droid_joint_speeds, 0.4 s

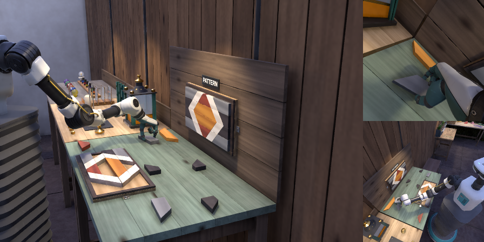R joints 26 20 61 -4 -57 38, 556 -475 23, 2 -1 -100, 76 -65 2, 29, tips 15 15 124, 15 76 125, 7 43 73, -10 40 65, -22 39 59. Torso joints 460. Base. Camera -1171 -1094 622, 93 24 -27, 25 -97 -1

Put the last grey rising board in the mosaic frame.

[-0.01, 0.04, 0.19, 0.05, -0.18, -0.03, 0.86, 0.003, 0.030, -0.009, 0.003, -0.030, -0.010, 0.000, 0.000, -0.009, 0.000, 0.000, -0.007, 0.002, 0.001, -0.007, 0.000, 0.000, 0.000, 0.000]
